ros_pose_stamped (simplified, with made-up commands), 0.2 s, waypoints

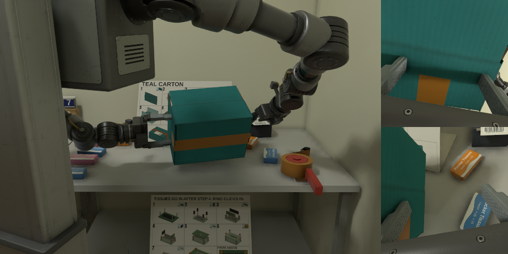R 669 -309 158, 52 57 -64, 74 -67 1, 108. L 469 -28 154, 57 -82 1, -33 -22 92, 110. Base. Camera -540 -555 517, 88 38 -30, 40 -92 -1
right_pose: {position: {x: 0.6685, y: -0.3089, z: 0.1584}, orientation: {x: -0.827, y: -0.369, z: -0.390, w: 0.169}}
right_gripper: {position: 0.1077}
left_pose: {position: {x: 0.4693, y: -0.0278, z: 0.1538}, orientation: {x: 0.701, y: 0.071, z: 0.345, w: 0.620}}
left_gripper: {position: 0.1097}
base: {forward: 0.0000, left: 0.0000, turn_left: 0.000}

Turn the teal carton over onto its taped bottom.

right_pose: {position: {x: 0.6560, y: -0.3120, z: 0.1601}, orientation: {x: -0.825, y: -0.375, z: -0.384, w: 0.180}}
right_gripper: {position: 0.1100}
left_pose: {position: {x: 0.4679, y: -0.0362, z: 0.1568}, orientation: {x: 0.702, y: -0.098, z: 0.469, w: 0.526}}
left_gripper: {position: 0.1096}
base: {forward: 0.0001, left: 0.0000, turn_left: -0.001}
